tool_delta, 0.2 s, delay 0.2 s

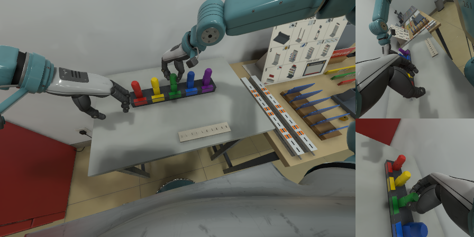R -16 328 376, 1 100 -1, -85 1 53, 21, tips 15 29 124, 24 65 125, 6 66 125. L -177 271 179, 0 100 0, -88 0 -48, 45, tips 15 -17 124, 23 -77 125, 6 -77 125. Base. Camera 423, 0 87 50, 100 0 0

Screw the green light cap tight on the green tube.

R500501500500501580485t503522492i498488496m499490497 L500500500500500500501t500500500i500499500m500501500 B500500500
